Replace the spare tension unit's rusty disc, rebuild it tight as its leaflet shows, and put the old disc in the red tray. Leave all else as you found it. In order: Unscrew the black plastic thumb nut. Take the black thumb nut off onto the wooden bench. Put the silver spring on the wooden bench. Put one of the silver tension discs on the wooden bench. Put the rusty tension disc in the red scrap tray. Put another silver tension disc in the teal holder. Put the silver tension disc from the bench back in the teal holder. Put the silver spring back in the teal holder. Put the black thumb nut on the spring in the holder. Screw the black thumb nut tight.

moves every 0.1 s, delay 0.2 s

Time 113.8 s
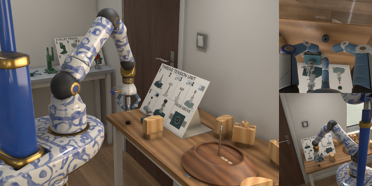C519 R488663653500600500496500600035t500474632i522513632m478513632e468541600

R500514499
hold
R500500500
hold
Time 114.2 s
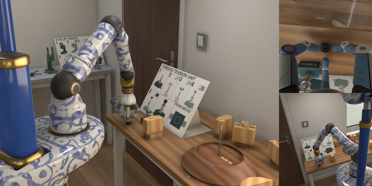C519 R487674653500600500496500600035t500474632i522513632m478513632e470548605

R500500500
R501504500
R501508500
R501509500
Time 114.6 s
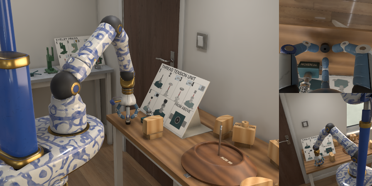C519 R487674653500600500496500600035t500474632i522513632m478513632e470548605

R500508499
R500507500
R500507500
hold
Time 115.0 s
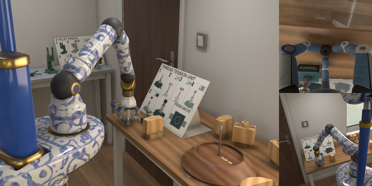C519 R487678653500600500496500600035t500474632i522513632m478513632e471551607

hold
hold
Rt500505500i496497500m504498500
hold
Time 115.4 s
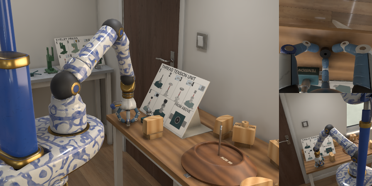C519 R488680653500600500496500600035t500474632i522513632m478513632e471552607

Ri496498500
Rt500503500i496498500m504498500
Rt500503500i496498500
Rt500503500i496498500m504498500
